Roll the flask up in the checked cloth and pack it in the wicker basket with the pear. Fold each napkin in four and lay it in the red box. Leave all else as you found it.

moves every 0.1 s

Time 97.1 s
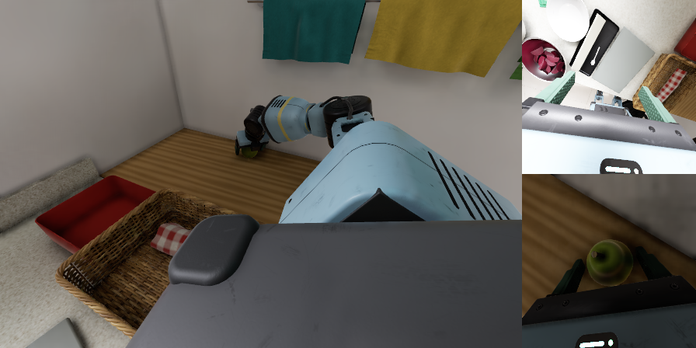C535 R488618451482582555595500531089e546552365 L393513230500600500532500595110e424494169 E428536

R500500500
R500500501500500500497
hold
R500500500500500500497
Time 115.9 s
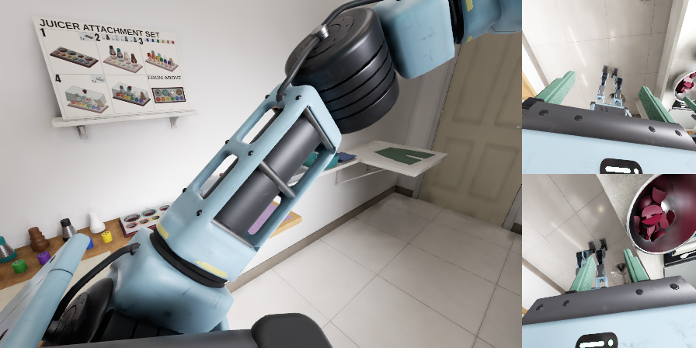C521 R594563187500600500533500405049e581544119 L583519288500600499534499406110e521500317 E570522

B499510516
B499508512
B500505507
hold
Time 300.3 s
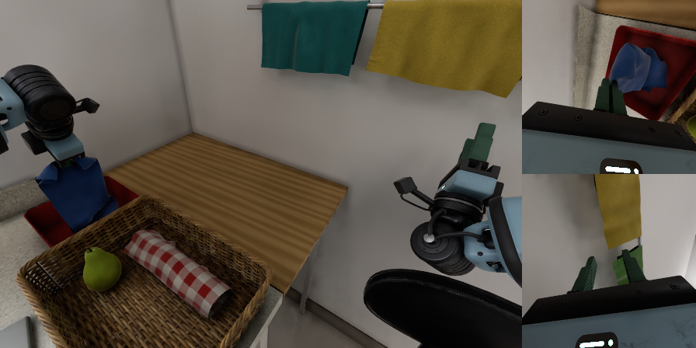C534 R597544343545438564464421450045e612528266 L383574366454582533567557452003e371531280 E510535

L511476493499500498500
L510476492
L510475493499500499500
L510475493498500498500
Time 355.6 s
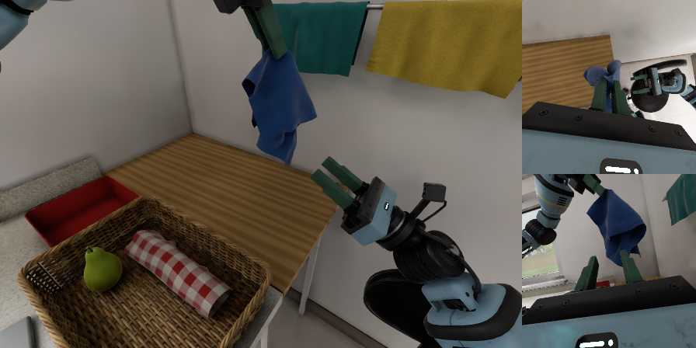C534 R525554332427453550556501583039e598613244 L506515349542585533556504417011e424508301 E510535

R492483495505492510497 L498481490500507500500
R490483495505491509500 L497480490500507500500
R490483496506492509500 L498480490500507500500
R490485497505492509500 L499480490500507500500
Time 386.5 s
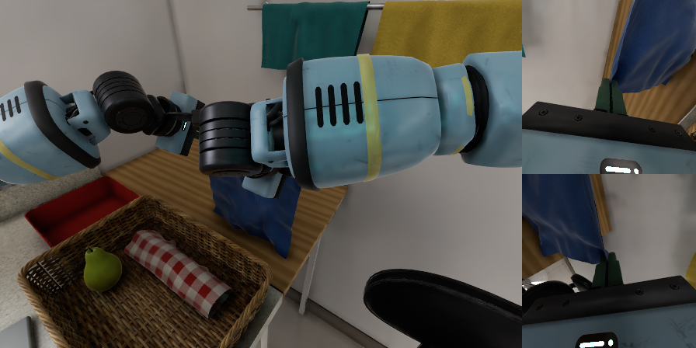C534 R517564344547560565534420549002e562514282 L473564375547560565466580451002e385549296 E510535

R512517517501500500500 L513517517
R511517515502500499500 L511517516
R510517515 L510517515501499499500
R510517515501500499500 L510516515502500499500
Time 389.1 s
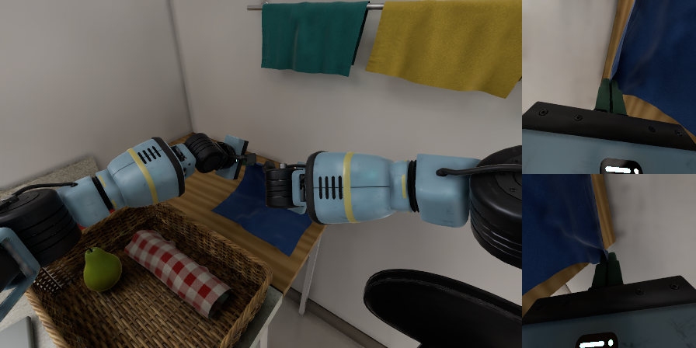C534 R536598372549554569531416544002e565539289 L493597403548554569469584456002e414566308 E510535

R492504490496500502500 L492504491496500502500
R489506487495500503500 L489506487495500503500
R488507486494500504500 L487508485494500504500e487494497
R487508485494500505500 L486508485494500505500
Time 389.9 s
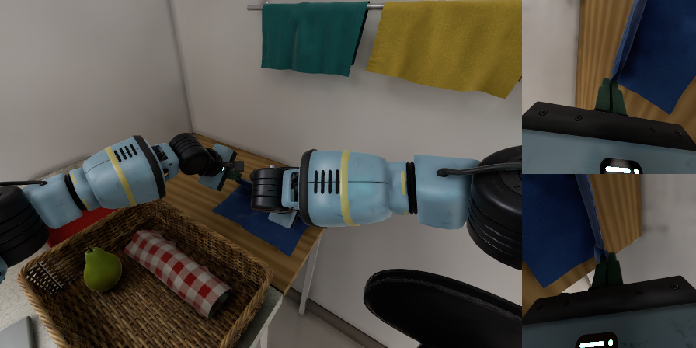C534 R526604359540572557541430559002e565539289 L482604390540572557459569441002e404563306 E510535

R487510484492500506500 L487510484492500506500
R487511484492500506500 L487511485491500506500
R488512485492500506500 L488513485491500505500
R489512486492500505500 L489513486492500505500
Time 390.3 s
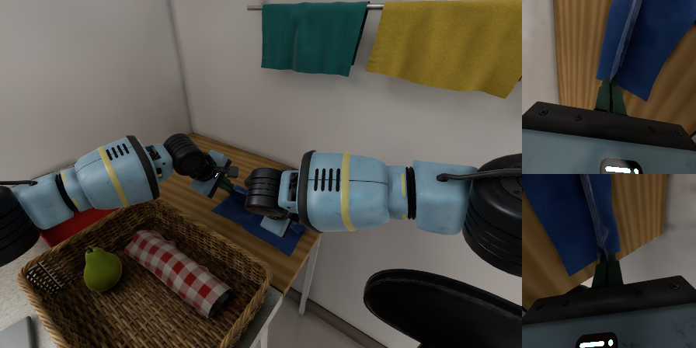C534 R520609353533582548547442567002e565542289 L476609383533582547454558433002e402562305 E510535

R489513487492500505500 L489514487493500505500
R490514488493500505500 L490515488494500505500
R491515489494500504500 L491517489494500505500
R492515489494500504500 L493516490494500504500
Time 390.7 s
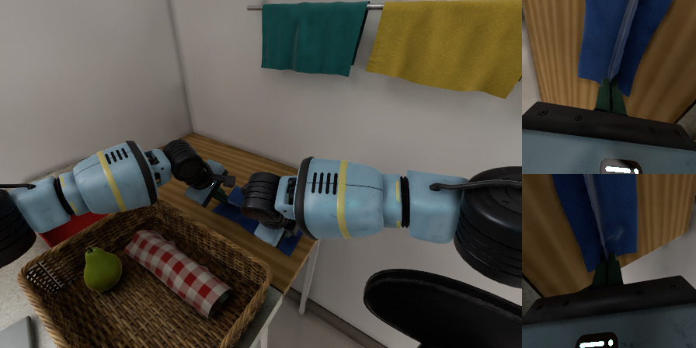C534 R516615347528588539551452572002e565546290 L472616378527588539450548428002e400563304 E510535

R494512492496500503500e499504500 L495512493495500503500
R497508495498500502500 L496508496
R498503498499500501500 L498504498
hold
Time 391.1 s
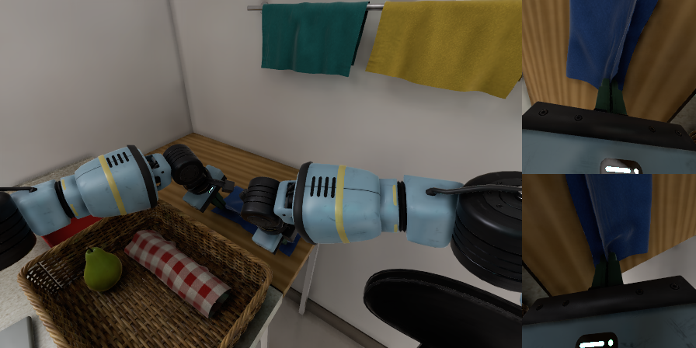C534 R514618346525590536552456573002e565547290 L470619376526590536449544426002e400564304 E510535

hold
hold
R501500500498500501512 L500499500498500501512
R500500500496500502526 L500500500496500503526
R499501499495500504500 L500501499494500504500
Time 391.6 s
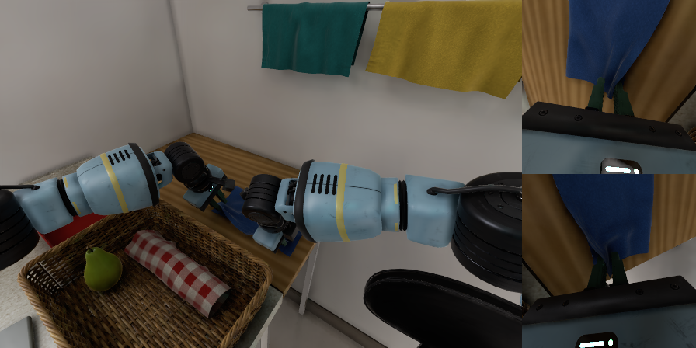C534 R514618346524591533552459575018e565548290 L471619376524591534448541425024e402564305 E510535

R498502498493500505512 L498503498493500505506
R497503495492500506500 L497503495492500506500e511493506
R495503492491500506500 L495502492491500506500
R494501491491500506500 L494500491492500506500
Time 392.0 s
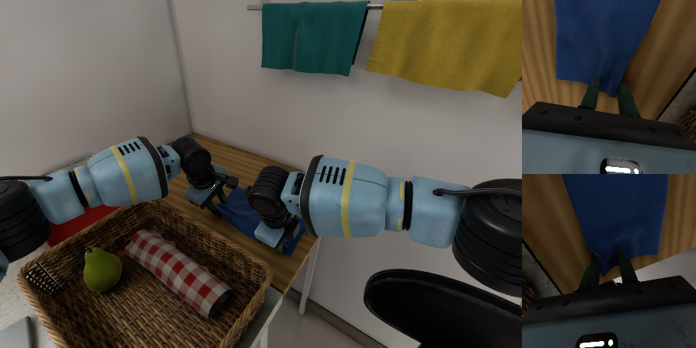C534 R513619344517596524555471578030e567550289 L469620375517596524445529422030e406561307 E510535

R494497491493500505500 L494498492493500505500
R495493493495500503500 L495493493495500503500
R497489495497500502500 L497488494497500502500
R499487498 L498487497498500501500
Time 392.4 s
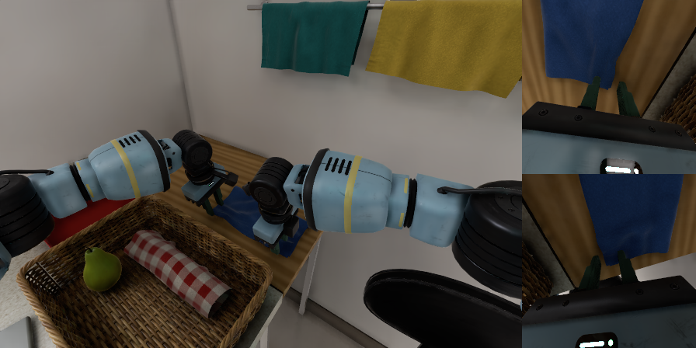C534 R511616340510598514557482581030e568550289 L467617371510598515444518419030e407559308 E510535

R501487500500500500503 L501489500499500501503
R503482502 L503485501499500501500
R506477503500500500504e504484499 L505480502498500501500
R508476502 L505481502498500501500
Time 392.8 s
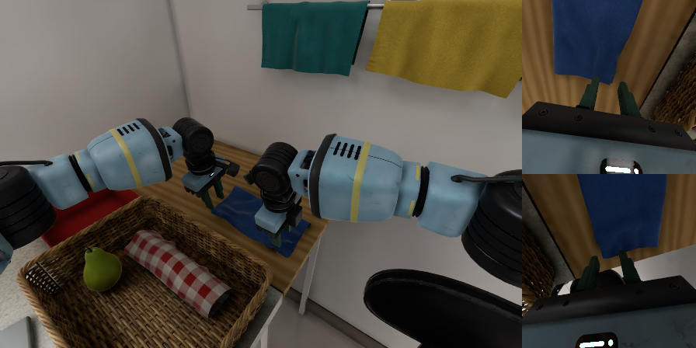C534 R512608341510598514557483580035e569545289 L468610371509599513444516419033e409556309 E510535

R510479502501500499500 L506487501498500501500
R513482502503500497500 L506492501498498501500
R515482502506500496503 L507494502499497501503
R517483502508500495500 L508496501499495501500
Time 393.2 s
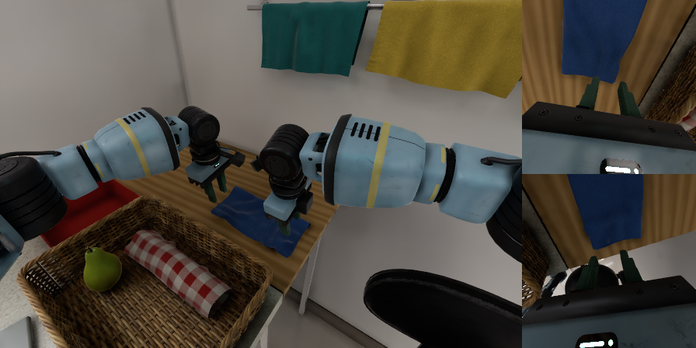C534 R517600342513597519556477580038e574539288 L471606372507599510445513417033e414553310 E510535

R520484501510500493500 L508496500499493501504
R521485501511500492500 L508496500499492501500
R522485501512500491500 L509497500499491501500
R523485500513500491500e513483493 L509497499498489500500
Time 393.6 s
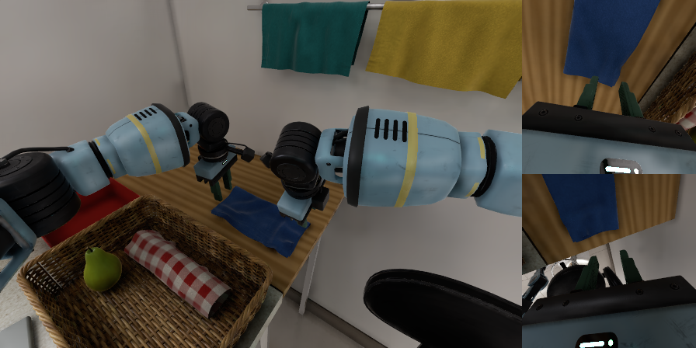C534 R527593342525590535552457574038e580533285 L474604372505599509455511411037e418552311 E510535

R524485500514500490504e512481492 L510497499498488500500
R525485500515501490500 L510497499499488500500
R525486500515500490500 L511498498499487501503
R525486500515500489500 L511498498499486501500
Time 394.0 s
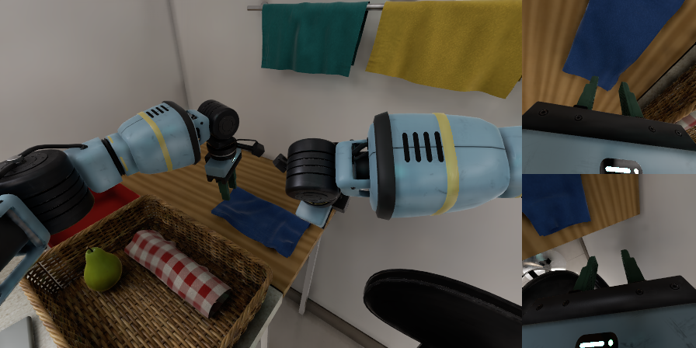C534 R537586342537576554544435562042e585526282 L479603371502600508473508404037e424552312 E510535

R525485500515500489500 L511498497499486500500e510495501
R524485500515500490500 L511499497499486500500
R523485500514500490503 L512499497499486500500
R523486500513500491500 L512500497499486500500
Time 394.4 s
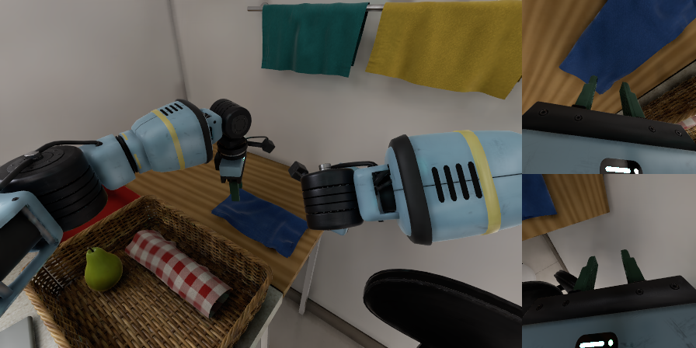C534 R548580342548555569532416545044e589522279 L484603370500600507495507400040e429551313 E510535

R521485501512501492500 L512499497499486500500
R521485501512501492500e504492495 L511499496500486500500
R520485501512500491500e504492495 L511500496500487500503
R520485500511500492500e505492494 L512500496499488500500
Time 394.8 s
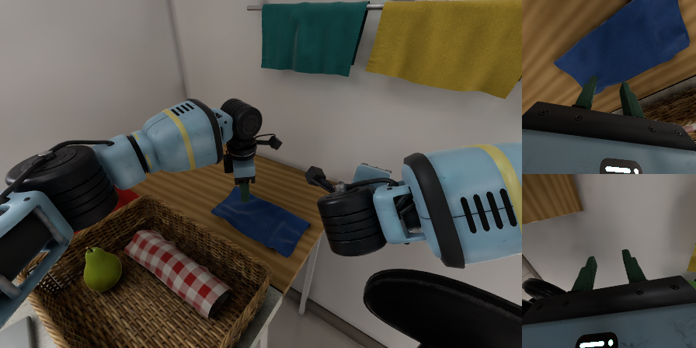C534 R558573342554535577520406528045e592519277 L489602368499600506516506401042e433551313 E510535

R520485501511500492500e507493494 L513499496499489500500
R520485501512500492500 L513500496500489500500
R519486501512500492500 L512502495500489500500
R519486501511500492500 L513503494499489499500
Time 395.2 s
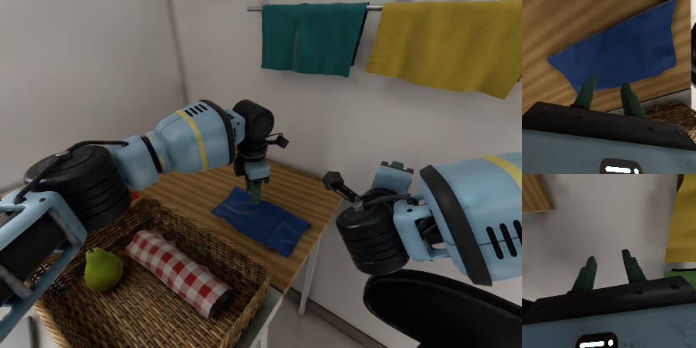C534 R565568342557516581510401513045e595517274 L494603367498600505531506405043e438551313 E510535

R519486501511500492500 L513502494500489499500
R520486501512500492500 L514503494500489500500
R520486501512500492500 L515503494500489500500
R519486501511500492500 L515504493499490500500
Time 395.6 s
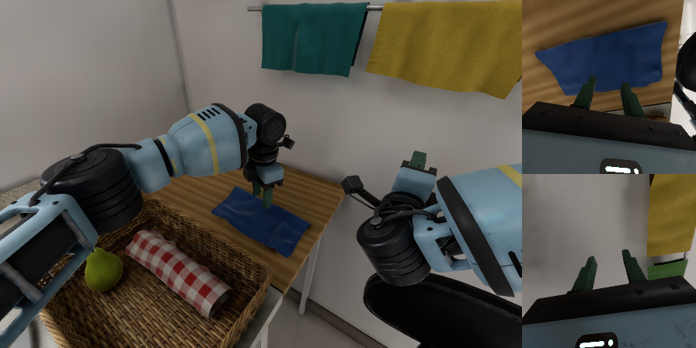C534 R575561343557492582496400494045e598517272 L501604364498600504548505413043e442552312 E510535

R519486501511500492500e511506496 L515504493499490500500
R519486501512500492500e516513496 L516505493500489500500
R519487500512500492500e517515496 L516505492500489500500
R519486501512500492500e516513495 L517505492500489500500e511499497
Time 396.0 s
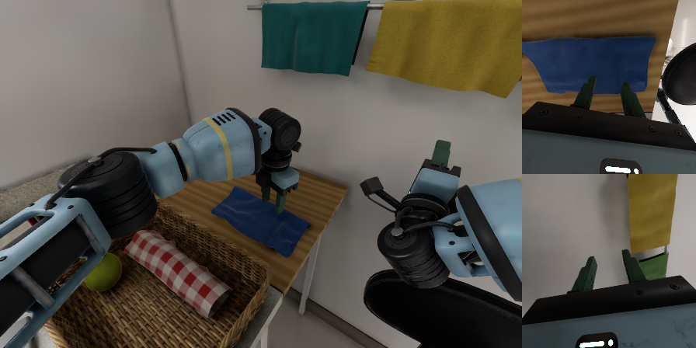C534 R583554343555471578483404476045e604520270 L508605360497600503562504422043e448553312 E510535

R519488501511500492500e515512494 L516506491500489500500
R518488501511500492500e514512494 L517506491500489499500
R518488500512500492500e514513494 L517507491500489499500
R517488500512500492500e515514493 L517507491500490500500
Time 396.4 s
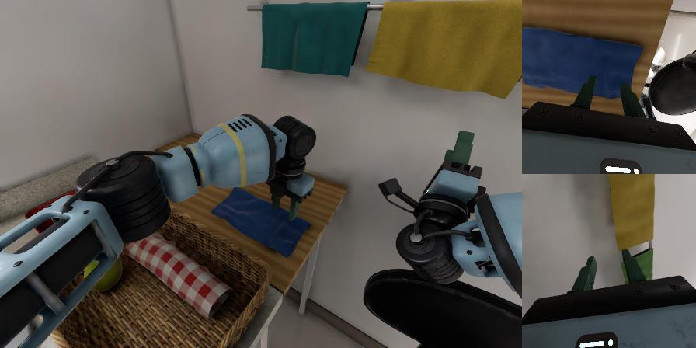C534 R592548343550451571472413460045e610526267 L515608356497600503575504433043e453554311 E510535

R516490501510500493500e514514493 L515507492499490500500
R512492501508500495500e509509495 L512505494500493500500
R507495500505500497500e506508497 L507504496500496500500
R503497500502500498500e503503498 L503502498500498500500
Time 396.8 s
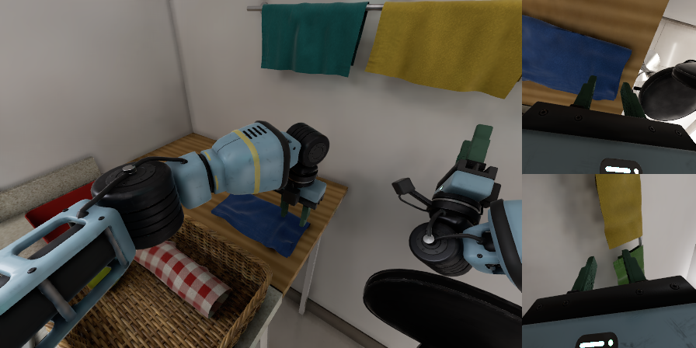C534 R597545343546439565465421450045e615531265 L520611353497600502581504442043e458555309 E510535

hold
L500498500
hold
hold
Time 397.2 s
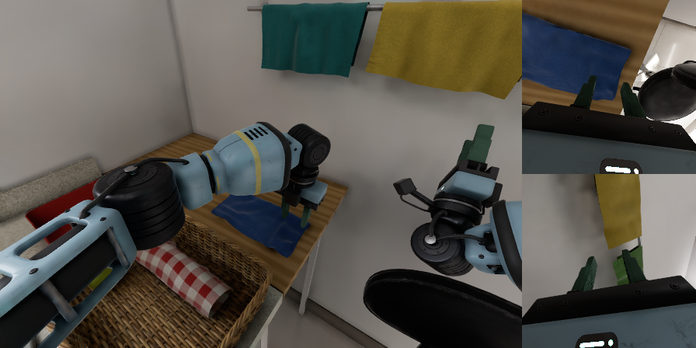C534 R597545344545439565464421450045e615531265 L521611353497600502582504443043e458555309 E510535

R500500500
L500502500
L500504499
L501508497500500500503
L501512496
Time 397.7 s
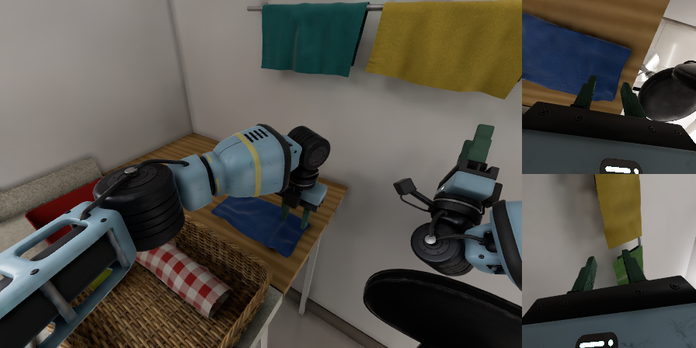C534 R597545344545439565464421450045e615531265 L521613353497600502582504443046e458556309 E510535

L501515495
L501515496
L501514497
L501513498
